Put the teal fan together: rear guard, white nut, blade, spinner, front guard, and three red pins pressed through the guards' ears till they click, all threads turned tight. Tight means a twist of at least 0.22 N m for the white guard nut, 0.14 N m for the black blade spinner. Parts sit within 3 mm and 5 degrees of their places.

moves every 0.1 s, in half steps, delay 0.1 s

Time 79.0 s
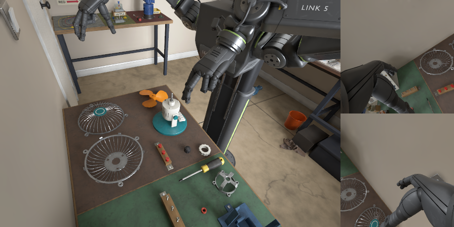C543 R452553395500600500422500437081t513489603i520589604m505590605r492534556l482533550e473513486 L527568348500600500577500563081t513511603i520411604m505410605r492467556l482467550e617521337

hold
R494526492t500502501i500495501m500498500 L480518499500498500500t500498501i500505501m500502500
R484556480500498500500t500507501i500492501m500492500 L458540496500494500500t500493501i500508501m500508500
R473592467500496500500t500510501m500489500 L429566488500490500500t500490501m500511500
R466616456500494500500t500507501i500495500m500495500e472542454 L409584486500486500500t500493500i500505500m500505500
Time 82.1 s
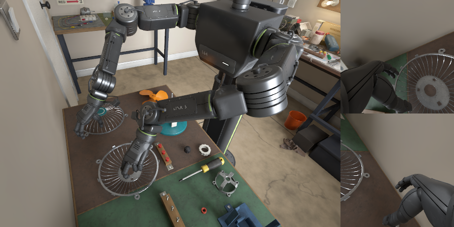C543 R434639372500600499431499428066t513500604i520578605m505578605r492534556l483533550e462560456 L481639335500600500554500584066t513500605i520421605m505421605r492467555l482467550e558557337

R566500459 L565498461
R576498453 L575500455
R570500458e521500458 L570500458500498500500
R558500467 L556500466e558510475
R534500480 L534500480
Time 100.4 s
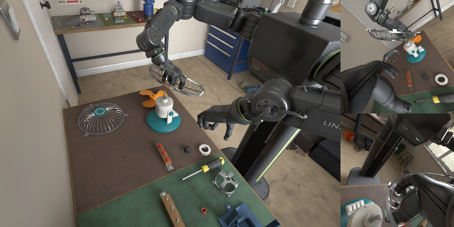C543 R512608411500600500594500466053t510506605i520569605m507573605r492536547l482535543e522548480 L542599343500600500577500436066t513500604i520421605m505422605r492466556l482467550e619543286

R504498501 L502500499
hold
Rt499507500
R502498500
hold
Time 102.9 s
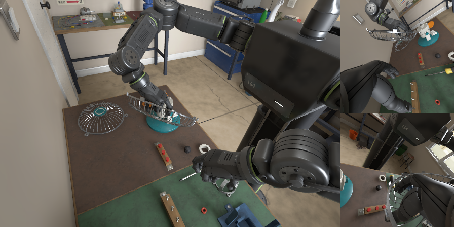C543 R498608371500600500597500476052t511506605i520569605m507573605r492536547l482535543e501547441 L535599307500600500583500445066t513500604i520421605m505422605r492466556l482467550e618543258

hold
R493504494500512500500 L499500498500496500500
R486510488500524500500 L498502493500494500500
R482518483500536500500 L496504491500490500500
R482522481498540500500 L495506488500488500500
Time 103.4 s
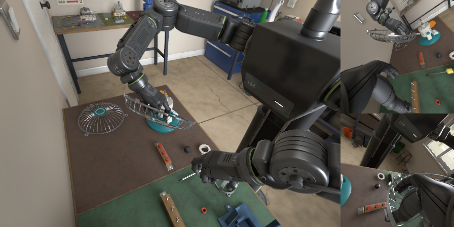C543 R496609370500600500595500468052t511506605i520569605m507573605r492536547l482535543e501548441 L534599306500600500585500447066t513500604i520421605m505422605r492466556l482467550e618543258

R484524480498544500500 L491508485500484500500
R489524479498544501500e499508504 L490508483500480502500
R495522478500544500500e500504502 L490508483500476502500
R497522479502544499500 L492508482500476500500
R501522478505544497500m499497500 L492508482500474500500
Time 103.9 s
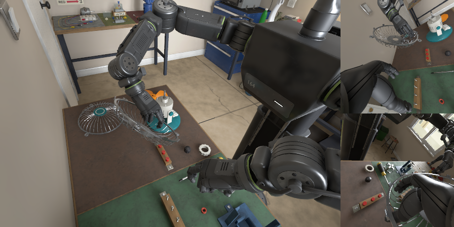C543 R493615365501600500580500440052t511506605i520569605m507573605r492536547l482535543e501550442 L532601302500600500591500459066t513500604i520421605m505422605r492466556l482467550e618544258

R501522478505544495500 L490508481500474500500
R504522476506544493500 L490508483500474500500
R506520477506544491500 L490508483498474500500
R506522475507544489500m500496500 L492508484498474500500
R507522473507544489500 L492508484500474502500
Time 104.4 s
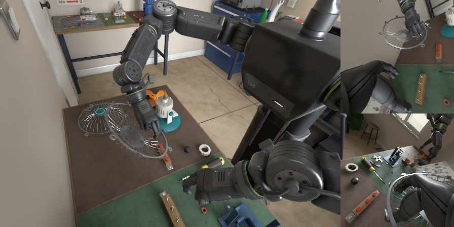C543 R494620360507600505556500417052t511506605i520569605m506573605r492536547l482535543e501551441 L530603298501600500597499477066t513500604i520421605m505422605r492466556l482467550e617544258

R507522471507544489500 L492508484500476502500
R507522471505542489500 L492508484500478502500e489496501
R507524471505542487500 L491506485500482500500
R505524470503542486500t498507499e496516483 L493506486500484500500
R506524468503544486500e496520483 L495504488500486500500
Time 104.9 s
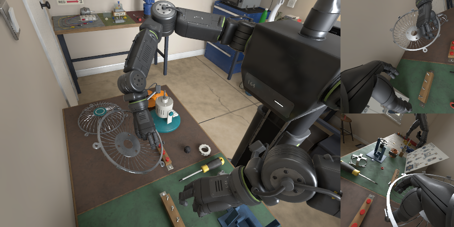C543 R495625353518598506527501404052t511506605i520569605m506573606r492536547l482535543e500552437 L528605294500600500600500494066t513500604i520421605m505422605r492466556l482467550e616544258

R506526468501544486500e496522483 L494504490498488500500
R504526466501544486500m500498500 L496504493498490500500
R502528467499542485500 L496502493
R500530467500542484500 L499502496500496500500
R500530467498542483500
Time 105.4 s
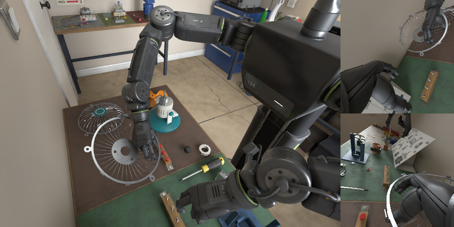C543 R496631346530595500495502400053t511506605i520569605m506573606r492536547l482535543e500555433 L526606292500600500600500501066t513500604i520421605m505422605r492466556l482467550e614543258

R496532466498542483500e498524475
R494536468496542483500
R490542467496540483500
R487546470494536484500
R487548478494526484500
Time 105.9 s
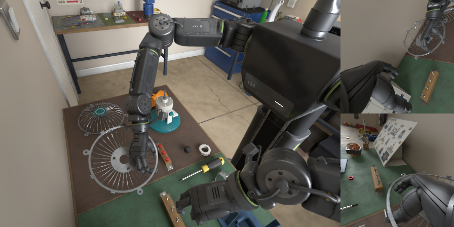C543 R495639338542590488465504406053t510506605i520569605m506573606r492536547l482535543e499560428 L526607292500600500600500502066t513500604i520421605m505422605r492466556l482467550e615544258

R489544487495514486500t498508500
R492532498 L501498502
hold
hold
hold
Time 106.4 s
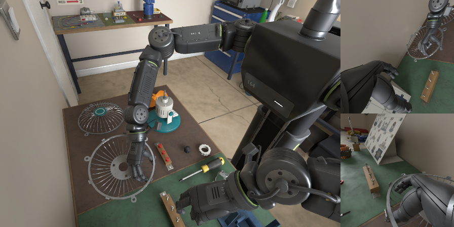C543 R493646335547586482458505410052t510506605i520569605m506573606r492536547l482535543e500570426 L526607292500600500600500502066t513500604i520421605m505422605r492466556l482467550e615544258

hold
R502512500m501497499
R502526500
R501536502
R501538502t498507499m500496500
R501534502
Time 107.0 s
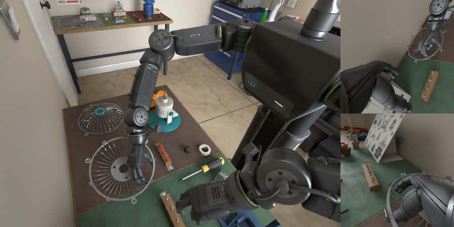C543 R493650335547586482458504410053t510506605i520569605m507574605r492536547l482535543e500573425 L526607292500600500600500502066t513500604i520421605m505422605r492466556l482467550e615544258

R502530500
R502522500m500497500
R502516500t498506500m500498500
R500510500t499502500m500499500
R498504500t500499500m500501500
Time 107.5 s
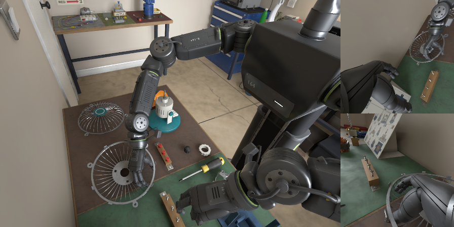C543 R493656335547586482458505410053t510505605i520569605m506573605r492536547l482535543e502579424 L526607292500600500600500502066t513500604i520421605m505422605r492466556l482467550e615544258

R499500498t500499500i500502500m500502500
R499498498t500499500i500503500m500503500
R498494500t499498500i500504500m500503500
R498492501502500500500t499497500i500506500m500503500
R497488505504500501500
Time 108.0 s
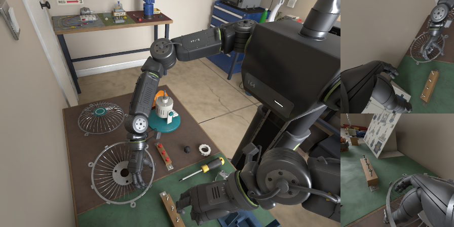C543 R493657334547586482458504410057t511503605i520569605m507575605r492536547l482535543e502580424 L526607292500600500600500502066t513500604i520421605m505422605r492466556l482467550e615544258

R495486505506500501500i500507500
R492484506508500502500t498497499i500508500
R492482506512500503500t498496499e494460482
R489478510519500505500i500509499e493444471
R487472511525502508500t498495499i501510499e492438465
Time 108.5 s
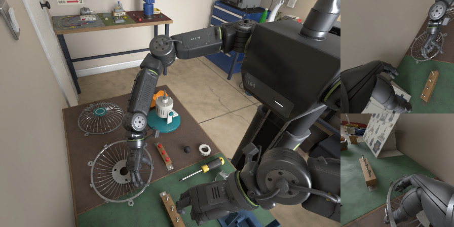C543 R491655335546587486458508410058t511503605i519570606m507577605r492536547l482535543e501576422 L526607292500600500600500502066t513500604i520421605m505422605r492466556l482467550e614544258

R485472511525502508500i501511499e497446472
R487474509519500507500t498495499e499464481
R492482508512500503500i501512499
Rt499495498i500508499
Rt500499499i500497500
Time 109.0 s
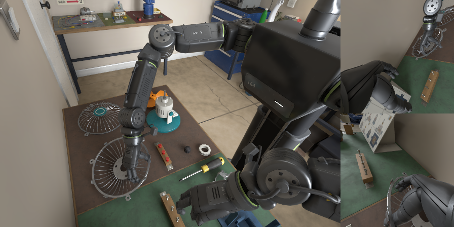C543 R488650337543590499456519412067t509499605i520579605m507577605r492536547l482535543e500565418 L526607291500600500600500502066t513500604i520421605m505422605r492466556l482467550e615544258

Rt502503500i500497501r500500503l500499503
Rt503504501m499500500r500499503
Rr500498506l501498505
Ri500499500r500500503l500500503
Rt501500500r500500503
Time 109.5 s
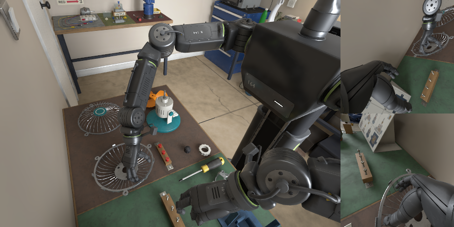C543 R488649337543590499456520412064t511501604i520578605m506577605r492535551l482534546e500565418 L526607292500600500600500502066t513500604i520421605m505422605r492466556l482467550e615544258

Rt501500500r500500502l500500501
Rl500500501
hold
Rr500500501l500500501
hold
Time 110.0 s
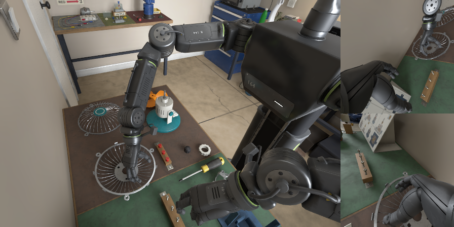C543 R488649337543590499456520412064t512501605i520577605m506577605r492534554l482534548e500565418 L526607292500600500600500502066t513500604i520421605m505422605r492466556l482467550e615544258

hold
Rl500499501
hold
hold
hold
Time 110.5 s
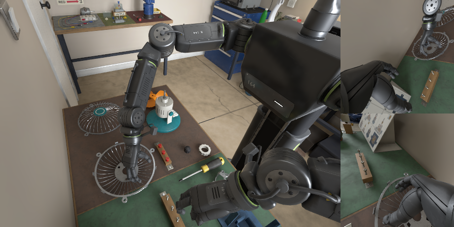C543 R488649337543590499456520412064t512501605i520577605m506577605r492534555l482533550e500565418 L526607292500600500600500502066t513500604i520421605m505422605r492466556l482467550e615544258

Rl501500500
hold
hold
hold
hold
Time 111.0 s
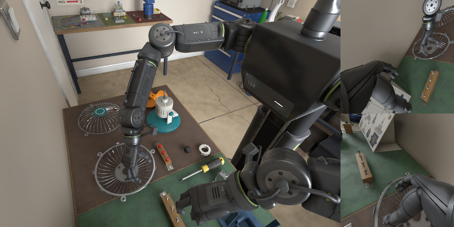C543 R488649337543590499456520412064t512501605i520577605m506577605r492534555l482533550e500565418 L526607292500600500600500502066t513500604i520421605m505422605r492466556l482467550e615544258

hold
hold
hold
R497472503501504504500t500499500i500501500m500501500 L481508518500490502500
R492446506500508506500 L456520534500480500500
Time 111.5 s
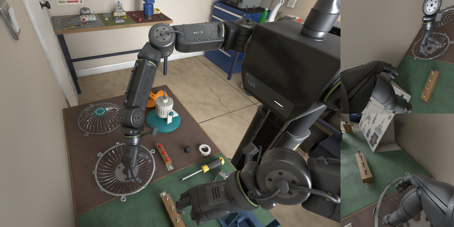C543 R488649337543590499456520412064t512501605i520577605m506577605r492534555l482533550e500565418 L526607292500600500600500502066t513500604i520421605m505422605r492466556l482467550e615544258

R479424519501518515500e497430528 L426534556500464500500
R463420534501526521500e501422539 L408544572500450500500
R444434552503534528500e504424542 L395550583500438502500
R435454564507538531500e505440536 L390554586500430502500
R429474571509540531500e503470544 L390558586499430504500
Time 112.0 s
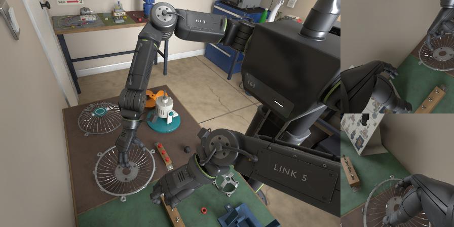C543 R480636343529596495440514421065t512500605i520578605m506578605r492534555l482533550e500550423 L509615304501600500594499534066t513500604i520421605m505422605r492466556l482467550e590544265

R426484572510540533500e500506558 L395564583499436504500
R424488574511540532500e498534565 L415578569499452504500
R422490573511538530500e499550564 L437588552500470502500
R422500571511530523500e501550554 L466586531
R428512567508522516500 L484572513
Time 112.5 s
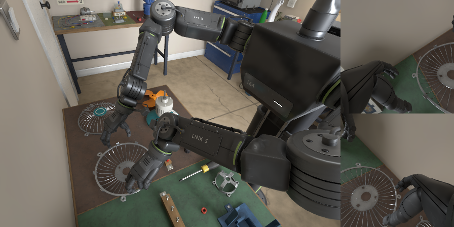C543 R462633359506600497418503443065t512500605i520578605m506578605r492534555l482533550e500550436 L489631319501600500575499566066t513500604i520421605m505422605r492466556l482467550e562555287

R447530549506512510500 L497546503
R470540530
R488532514 L502506499500500502500
hold
hold
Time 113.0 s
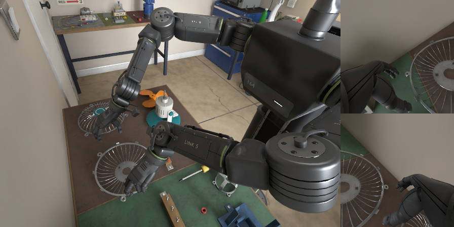C543 R453639367500600500414500449065t512500605i520578605m506578605r492534555l482533550e500558440 L488639320500600500575500567066t513500604i520421605m505422605r492466556l482467550e559562291

hold
hold
hold
R502498499 L502498499
R503496497 L503498497
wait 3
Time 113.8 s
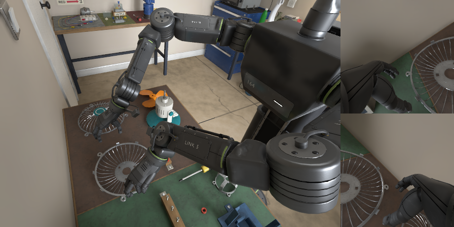C543 R453639367500600500414500449065t512500605i520578605m506578605r492534555l482533550e500558440 L488639319500600500575500567066t513500604i520421605m505422605r492466556l482467550e559562291

hold
R502520500 L504520499
R501542502 L504542499
R501562502 L504560499
R504566501500500502500e499538479 L502564499
R504558501 L504556501
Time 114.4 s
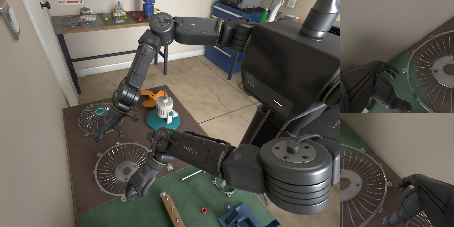C543 R453646367500600500414500449065t512500605i520578605m506578605r492534555l482533550e500562439 L488646319500600500575500567066t513500604i520421605m505422605r492466556l482467550e558566291

R504546501 L504544501
R504532501 L504530501e503532505
R504522499 L502522500e506532501
R505512495 L499514504e500524506
R509504490 L496506509
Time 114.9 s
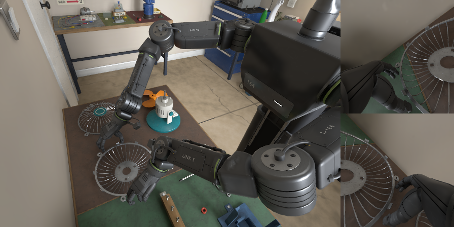C543 R453655367499600500414499449065t512500605i520578605m506578605r492534555l482533550e500568436 L488654319500600500575500567066t513500604i520421605m505422605r492466556l482467550e558573293

R515500483 L492500517
R517498480 L489498520
R515498483 L492498517
R511498490t502500500
Ri501500500
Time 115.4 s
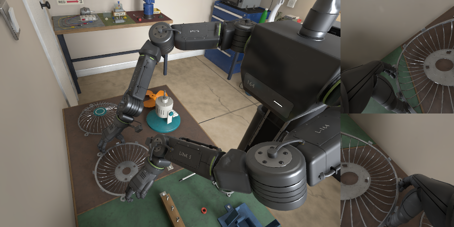C543 R455655365499600500414499449066t508500604i519579605m506578605r492534555l482533550e500569435 L486655322500600500574500567067t509500604i518420605m505422605r492466556l482467550e557575296

Rt506500500 Lt505500501i502502501
Rt507500500i503500500 Lt506500501i503502501
Rt508500500 Lt507499501
R506492493t509500501i503499501 L499492504t508499500i503503500
R508482494t509500501i503499501 L499482504t509499500i504503500
R508462494t510500501 L499462504
R508438494t510500501i504498500 L500438506t510499501i504503500
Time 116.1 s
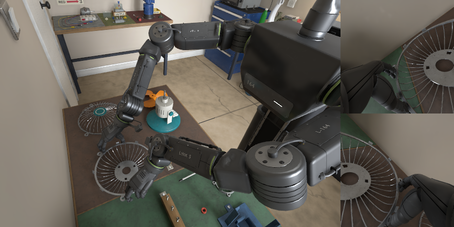C543 R455654365499600500414499449066t509500604i519580606m506578605r492534555l482533550e500569435 L486654322500600500574500567067t509501604i519421605m505422605r492466556l482467550e557575296

R508414494t511500501e498446510 L500414506e502450484
R508396494e498434510 L500394506t510498501e499440485
R512384495t508501500i502499500 L502384509t511498501e501432486
R515380499t504509501i501496501m500496500r500500499l500500499 L507378514
R523380508t503518501i500491501m500491500r500500497l500500498 L515380522t511498500e502408499
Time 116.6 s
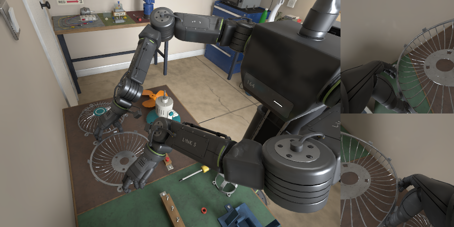C543 R455635365499600500414499449066t510500604i519579605m506578605r492534555l482533550e500558439 L486635322500600500574500567067t510501605i520421605m505422605r492466556l482467550e558564292

R531384518500498498500t504521500i500488501m499490500 L525382533t511497500i503503501e501384515
R544392530500496498500t505513500i501490501m500496500l500500498 L538392545500498500500t511497500e501374527
R556406541t507504500i502493501m500502500r500500498l501500498 L552404556e505378536
R567418552500496500500t507499500i503495500m500505500r500500498 L562418567e508390543
R575436562t507497500i503496500m500505500r500500498l500500498 L572434576500498498500i503504501e507400553
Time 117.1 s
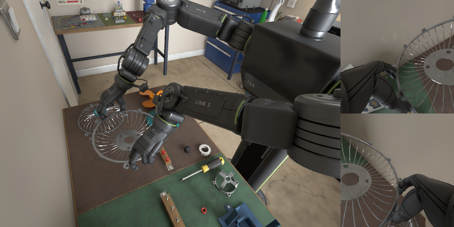C543 R461613372499600500414499449053t505509604i517579605m505571605r492534551l483533547e504545451 L493613329499600500574501568067t512501604i520421605m505422605r492466556l482467550e560542293

R582452568500496498500t508497501i503497500m500504500r500501498 L577450581t511497500e509406562
R585464573500496498500t508497501i503498501m500503500l500501499 L582462584500498498500e507416572
R582474568t508497501r499500501l500501500 L577474581t511496500i503504500e508424576
R574482560t508497501i503499501m500502500l500500501e547528576 L569482571e506442567
R557490543i503499500r500500502l500500502e534532554 L551488552e504466549
